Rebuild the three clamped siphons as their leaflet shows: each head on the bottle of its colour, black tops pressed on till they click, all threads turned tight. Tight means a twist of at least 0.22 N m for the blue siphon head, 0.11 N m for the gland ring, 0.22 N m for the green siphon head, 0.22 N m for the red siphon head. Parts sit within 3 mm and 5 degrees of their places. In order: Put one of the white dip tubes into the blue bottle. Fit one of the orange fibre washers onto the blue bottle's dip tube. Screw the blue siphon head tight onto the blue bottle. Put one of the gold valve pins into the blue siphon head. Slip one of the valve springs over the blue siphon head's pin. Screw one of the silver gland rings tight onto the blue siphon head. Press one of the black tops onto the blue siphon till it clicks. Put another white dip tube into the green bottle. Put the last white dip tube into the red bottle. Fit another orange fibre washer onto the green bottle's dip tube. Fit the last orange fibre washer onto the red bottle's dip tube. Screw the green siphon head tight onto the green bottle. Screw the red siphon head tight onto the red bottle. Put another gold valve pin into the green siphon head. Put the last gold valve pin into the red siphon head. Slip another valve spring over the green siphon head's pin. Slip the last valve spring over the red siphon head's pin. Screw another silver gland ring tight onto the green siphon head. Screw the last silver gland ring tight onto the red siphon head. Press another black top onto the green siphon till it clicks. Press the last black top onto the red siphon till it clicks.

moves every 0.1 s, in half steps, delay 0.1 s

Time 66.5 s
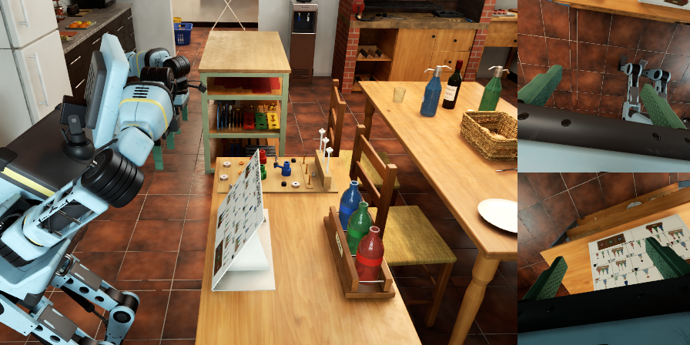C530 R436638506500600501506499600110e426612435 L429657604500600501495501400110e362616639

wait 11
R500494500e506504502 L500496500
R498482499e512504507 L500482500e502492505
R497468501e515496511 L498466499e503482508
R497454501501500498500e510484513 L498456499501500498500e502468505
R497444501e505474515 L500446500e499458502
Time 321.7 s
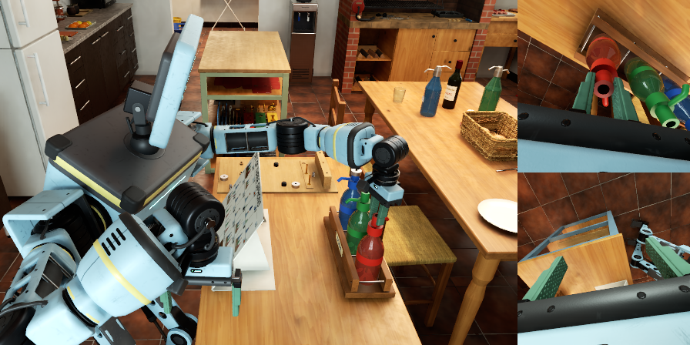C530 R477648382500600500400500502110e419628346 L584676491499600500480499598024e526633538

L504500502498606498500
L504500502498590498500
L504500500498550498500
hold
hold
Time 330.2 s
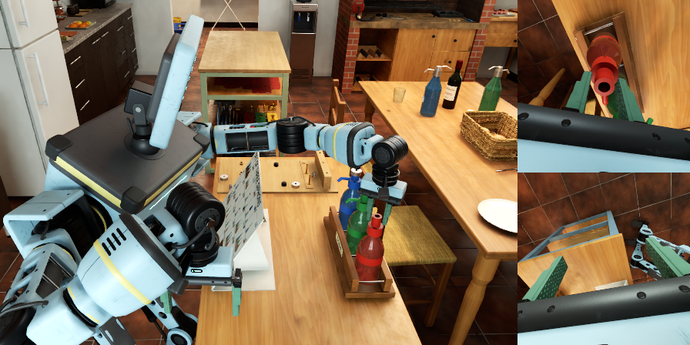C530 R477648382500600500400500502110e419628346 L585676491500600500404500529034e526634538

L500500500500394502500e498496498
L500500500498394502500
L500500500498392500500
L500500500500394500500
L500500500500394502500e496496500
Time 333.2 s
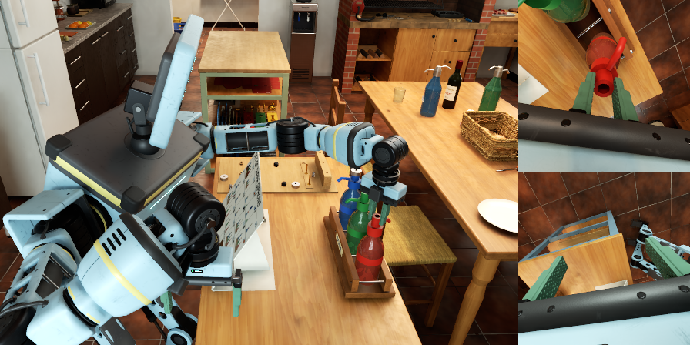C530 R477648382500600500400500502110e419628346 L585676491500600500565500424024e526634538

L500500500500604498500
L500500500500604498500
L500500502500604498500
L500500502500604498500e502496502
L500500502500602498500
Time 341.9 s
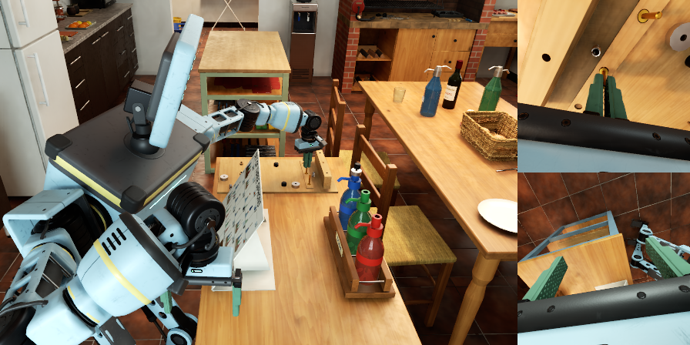C530 R477648382500600500400500502110e419628346 L551721651500600500408500460004e486649614

L524402482500512500500
L529406462502512500500
L529416442502512500500
L526428424500512500500
L521440413500512500500
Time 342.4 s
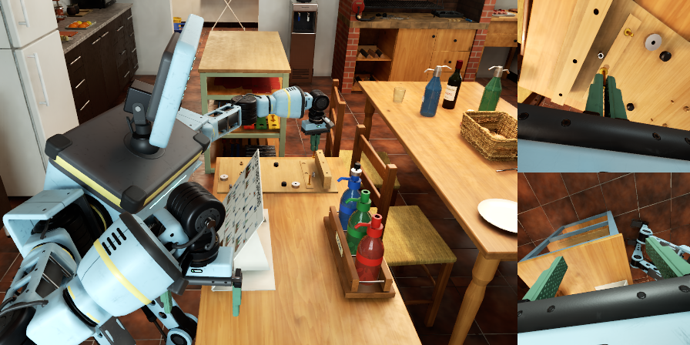C530 R477648382500600500400500502110e419628346 L557697643500600500405500469004e486644615

L518450405500512500500
L514456401498512500500
L512460399498512502500
L510464398500512502500
L510466396500512500500
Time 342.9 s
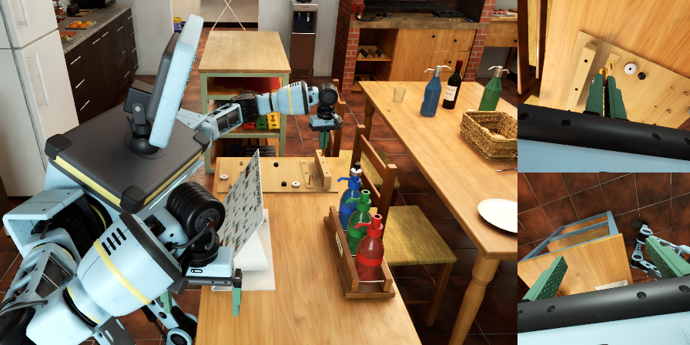C530 R477648382500600500400500502110e419628346 L562683617500600500402500479004e487643614

L510466396498512500500e525490486
L510468396498512500500
L510466398500512500500
L510468396500512502500
L512468397498512502500
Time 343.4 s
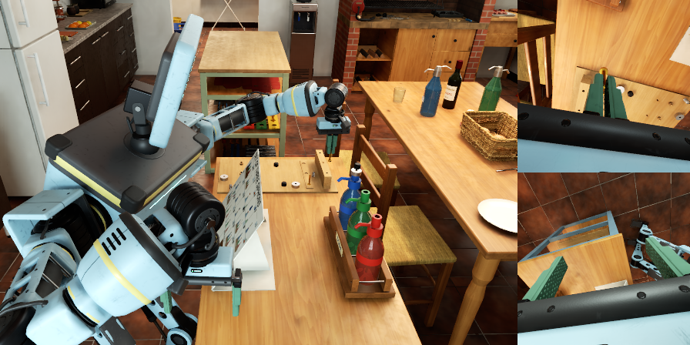C530 R477648382500600500400500502110e419628346 L565674589500600501400500491004e494641609

L512468397500512500500
L514468399500512500500
L518468399500512500500
L520468397500512500500e545472441
L522468399500512500500e539454441
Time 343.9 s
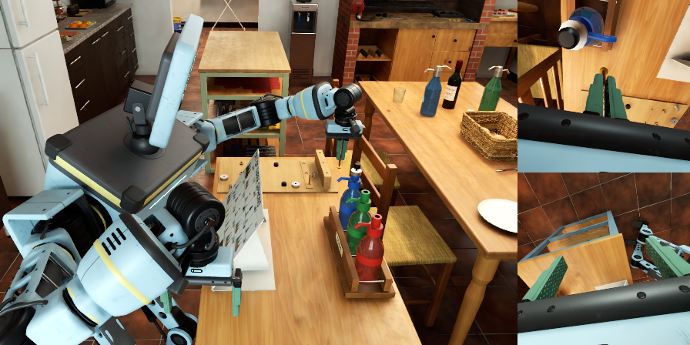C530 R477648382500600500400500502110e419628346 L569665561500600500400500502004e507639596

L524466400498512500500e537454435
L528470402500512500500e538460423
Re494494500 L536474401500512498500e535460414
L541488409500510498500e531472412
L540504423500510500500e527488416
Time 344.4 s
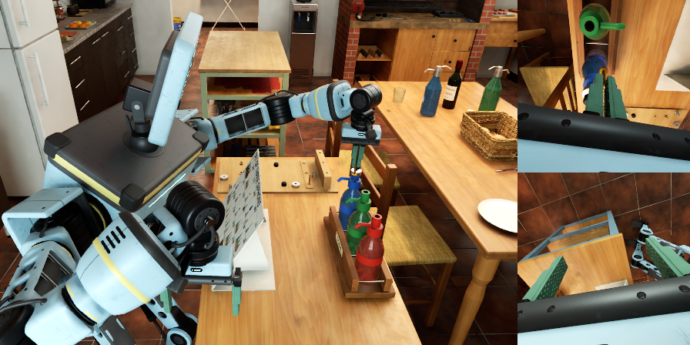C530 R477648382500600500400500502110e418627346 L578657532500600500401500514004e520626570

L528516452
L514526479
L504520496
hold
L500500500
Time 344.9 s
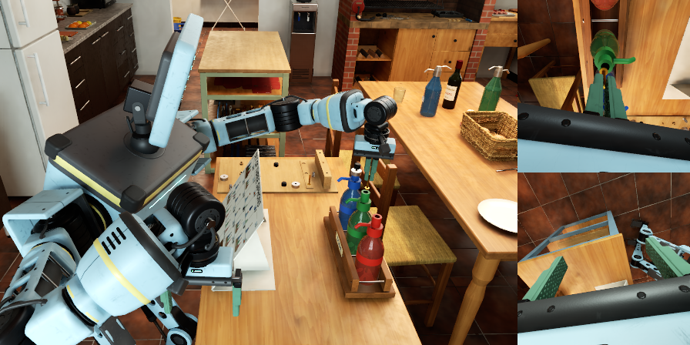C530 R477648382500600500400500502110e418627346 L584661523500600500402500518004e522627563

hold
hold
L498504500
L496506498
L496508498
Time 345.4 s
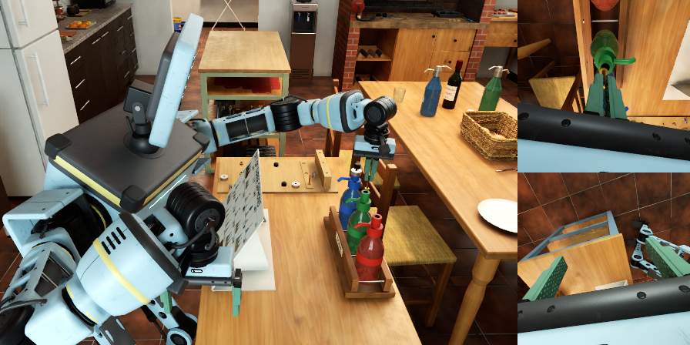C530 R477648382500600500400500502110e418627346 L583661523500600500402500518004e522627564

L498510500
L500510500
L500510500
L500512500
L500514502
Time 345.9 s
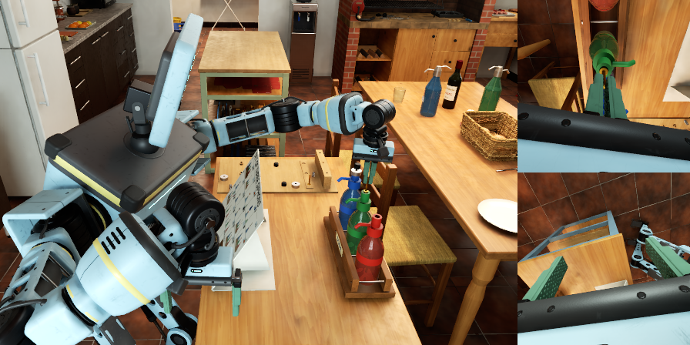C530 R477648382500600500400500502110e418627346 L583663522500600500402500518004e522629564

L500510502
L500510500
L500510500
L500510500
L500510502
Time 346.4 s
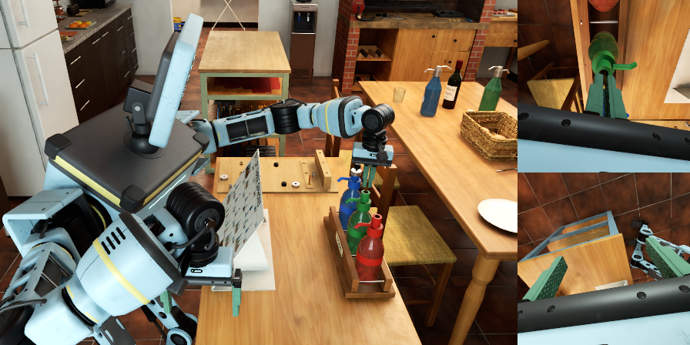C530 R477648382500600500400500502110e418627346 L583667522500600500402500518004e522630565

L500510502
L500510500
L500510500
L500510500
L500510502
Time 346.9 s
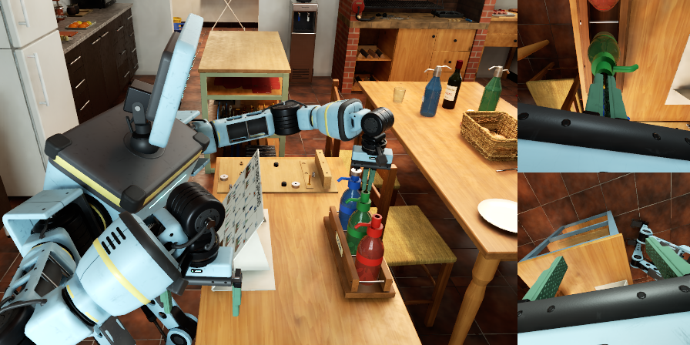C530 R477648382500600500400500502110e418627346 L583669522500600500402500518004e522632566

hold
hold
hold
L500502500500500500512
hold
hold
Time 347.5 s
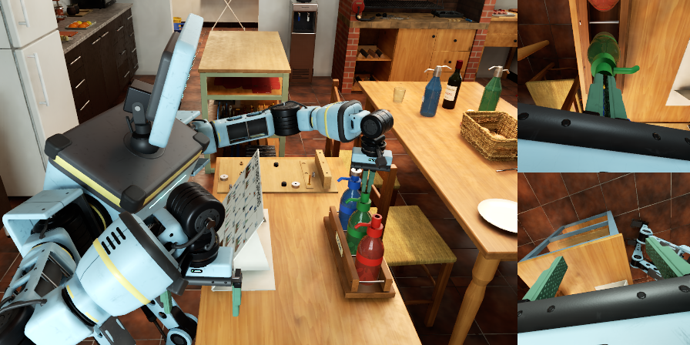C530 R477648382500600500400500502110e418627346 L583671522500600500402500518009e522632566

hold
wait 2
L500472502
L495448508
L480450524500492500500
L464472549500484500506e479490559
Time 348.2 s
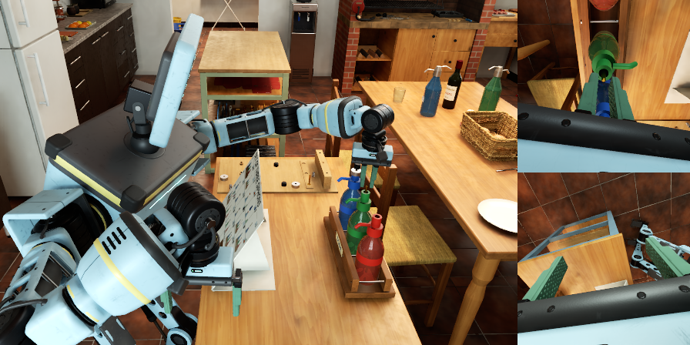C530 R477648382500600500400500502110e418627346 L582664523500600500401500517016e521629568

L456496575500476500500e469504586
L451518590500470500500e458516597
L452534597500468502500
L456536595500470502500
L460540597500470502500
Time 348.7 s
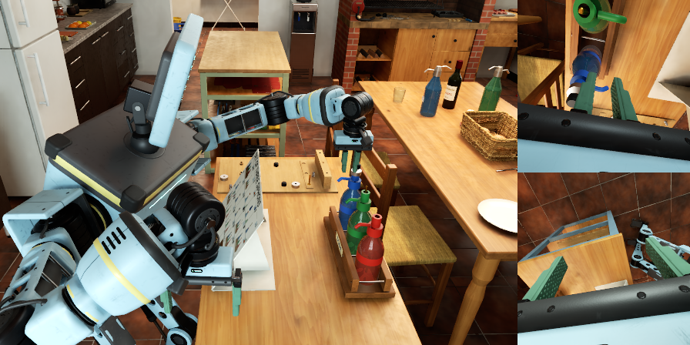C530 R477648382500600500400500502110e418627346 L571665543501600500400501495022e513632587

L466540598500470502500
L470542598500468500500
L472542598500468500500
L474542600500470500500
L476540600500470500500
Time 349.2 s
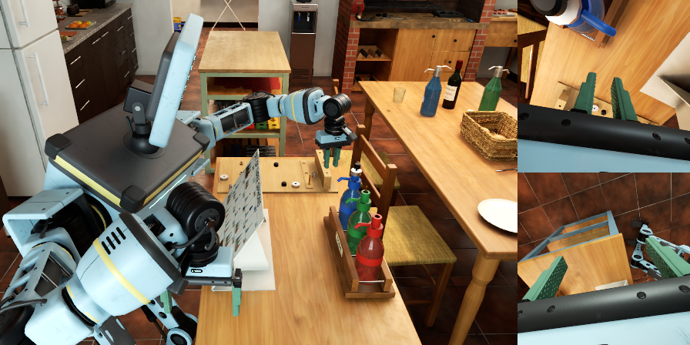C530 R477648382500600500400500502110e418627346 L561676569500600500406500466022e497639607

L478540601500470502500
L482540603500468500500
L484540603500468500500
L486540603500468500500
L490540604500470500500
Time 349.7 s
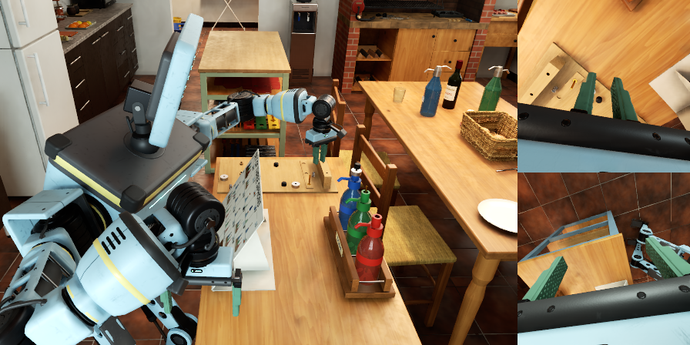C530 R477648382500600500400500502110e418627346 L555688600500600500422500438022e480643618

L492542600500470500500
L494550598500468500500
L497560588500470500500
L499576562500470500500
L501586532500474500500
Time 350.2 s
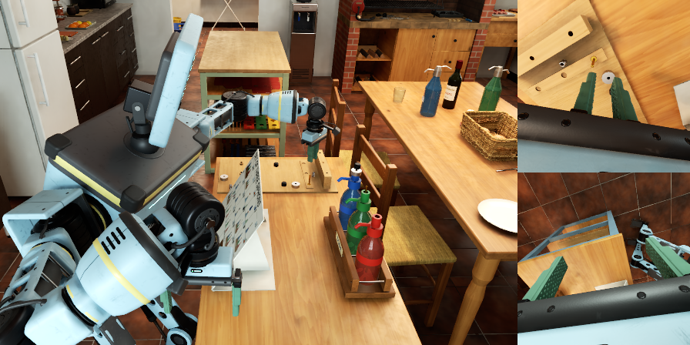C530 R477648382500600500400500502110e418627346 L553700624500600500441499419022e476643619

L501572510500484500500
L502546502
L500520500
hold
L500500500
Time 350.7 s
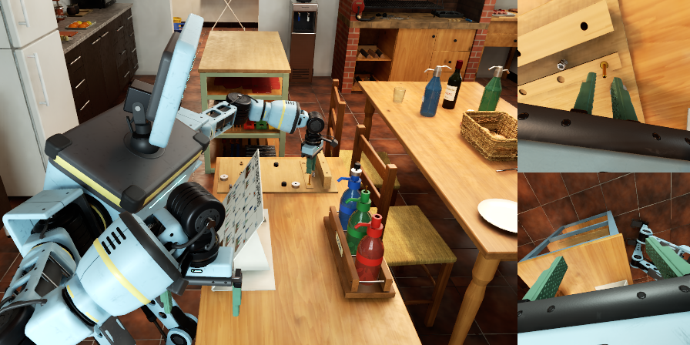C530 R477648382500600500400500502110e418627346 L553716629500600500451500413022e479645618

hold
L500504500500500500495
L500518498
L500532498
L500532500
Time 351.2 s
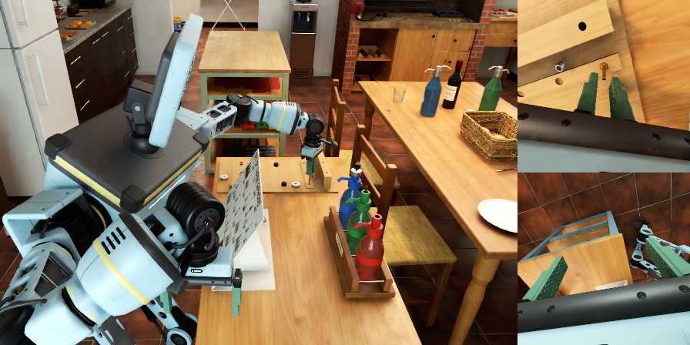C530 R477648382500600500400500502110e418627346 L553719628500600500451500413017e479645618

L500526500
L500514500
hold
hold
L500498500500500500483
hold
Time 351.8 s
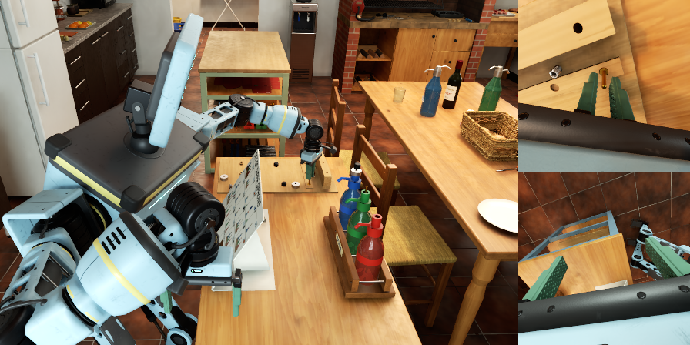C530 R477648382500600500400500502110e418627346 L553723628500600500451500413017e480646618

L500500500
hold
hold
hold
L500472500
L498440498
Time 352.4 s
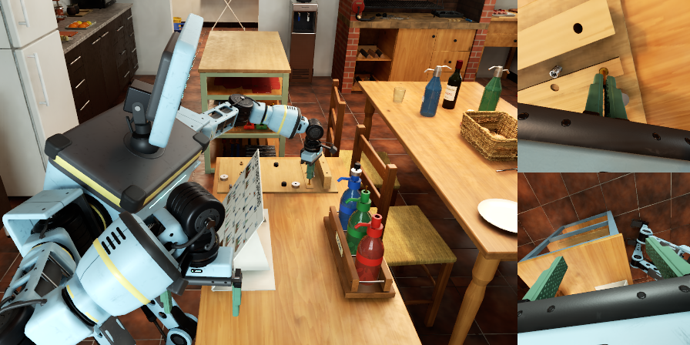C530 R477648382500600500400500502110e418627346 L553721628500600500451500413005e480646618

L497416488500502500500
L494410469500504500500
L490418445502506500500
L486434423
L487448409500504500500
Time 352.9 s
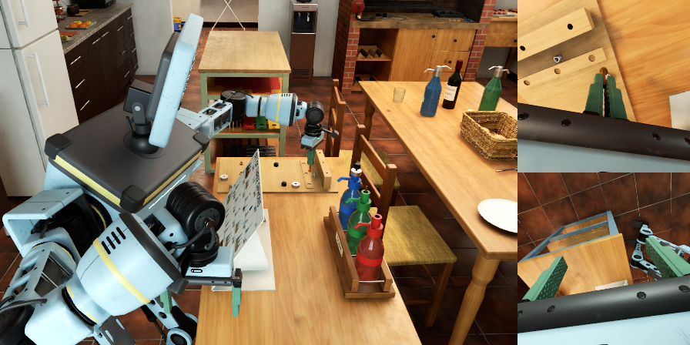C530 R477648382500600500400500502110e418627346 L551699617500600501449501414005e474643620

L489458405498506502500
L494462401498506502500
L498462398
L500464400500504500500
L502464400500506500500
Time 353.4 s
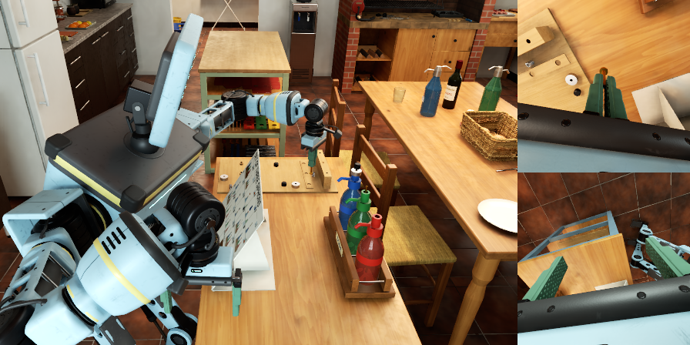C530 R477648382500600500400500502110e418627346 L550688590501600501445501416005e479642618

L504464400500506502500
L508464400498506502500
L512466403498504500500e557492464
L514464401500504500500e562488457
L516462401500506500500e564488449
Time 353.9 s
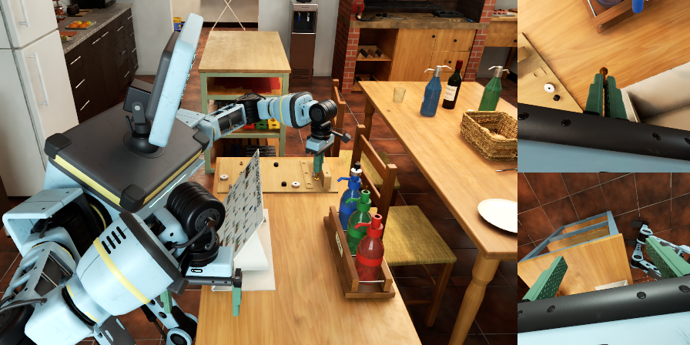C530 R477648382500600500400500502110e418627346 L552680566500600500442500419005e490642611

L518466403500506500500e563488445
L522462403500504500500
L524464406500504500500
L528464404498506500500
L532466406500506500500
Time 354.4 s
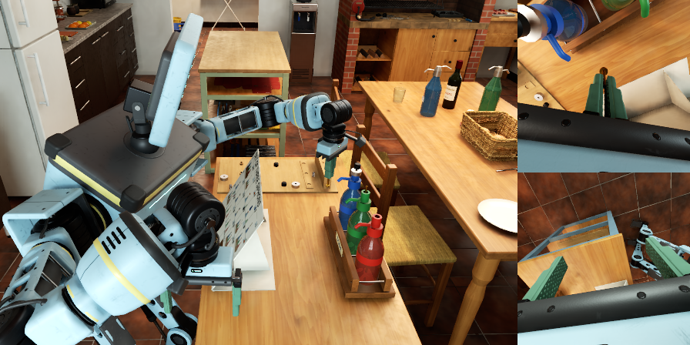C530 R477648382500600500400500502110e418627346 L558670539500600500438500422005e508638595

L536466405500504500500e547460415
L537466407500504498500e539454415
L541464409500506498500e533452410
L545468409e528460398
L551470412498504498500e522466393
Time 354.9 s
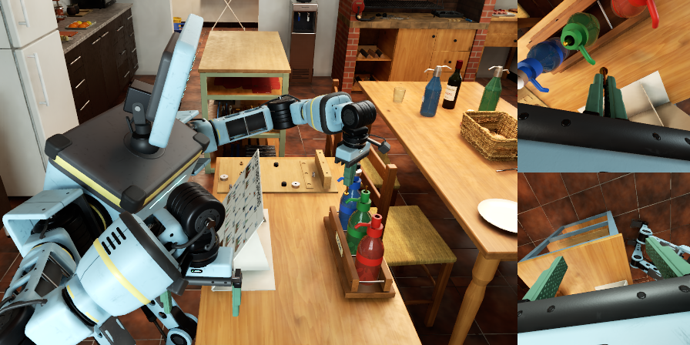C530 R477648382500600500400500502110e419627346 L569660514499600500434500425005e520629571

L555480414498506498500
L554490426
L551498436500504498500
L542514453
L526526472
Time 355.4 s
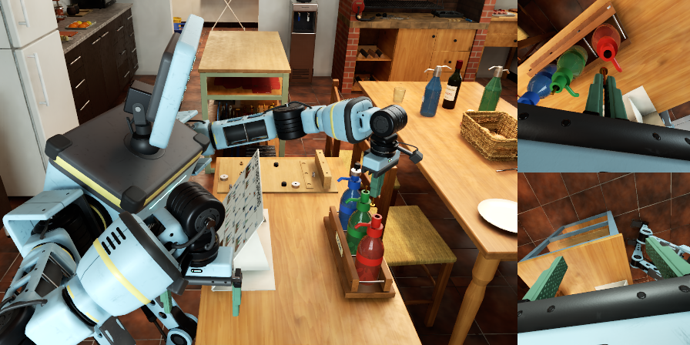C530 R477648382500600500400500502110e419627346 L583657492499600500431500428005e524623536

L515526489
hold
hold
hold
hold
L500504500
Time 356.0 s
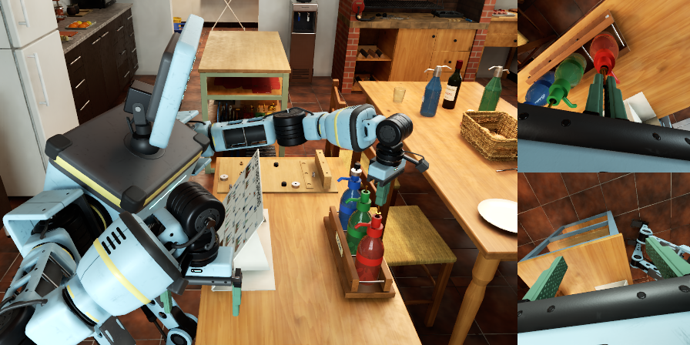C530 R477648382500600500400500502110e419627346 L585661491500600500431500428005e524625533

L498508500
L498510500
L500510500
L500512500
L500512500
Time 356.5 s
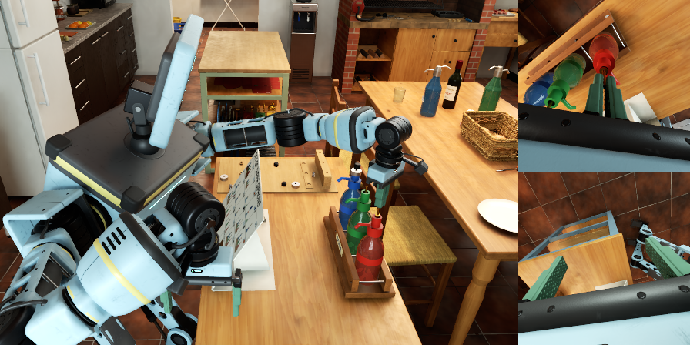C530 R477648382500600500400500502110e419627346 L585663491500600500431500428005e524626534

L500512500
L498510500
L500510500
L500510500
L500512500
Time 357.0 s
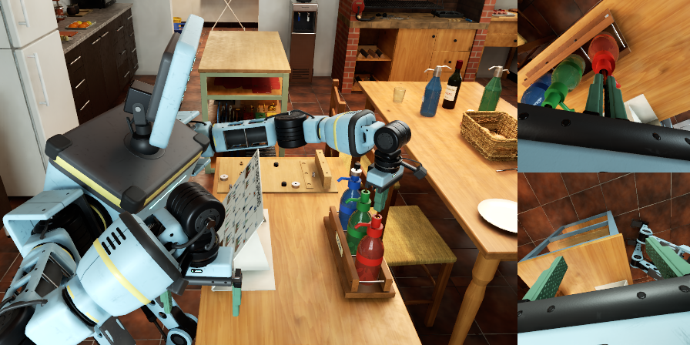C530 R477648382500600500400500502110e419627346 L585666491500600500431500428005e525628535

L500510500
L500510500
L500510500
L500512500
L500512500
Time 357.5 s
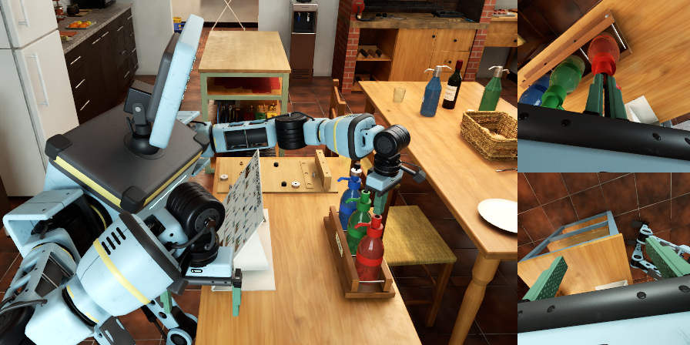C530 R477648382500600500400500502110e419627346 L585669491500600500431500428005e525629536

L500508500
hold
hold
L500502500500500500511
hold
hold
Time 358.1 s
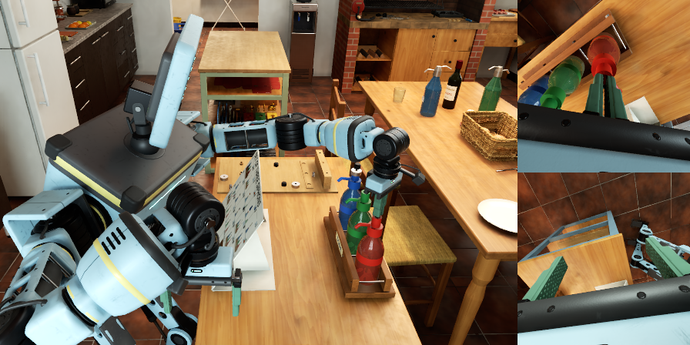C530 R477648382500600500400500502110e419627346 L585670491500600500431500428016e525630537

hold
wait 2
L500480500
L499460508e494474500
L493456534500496500500e495470532
L489466563500492500510e499484566
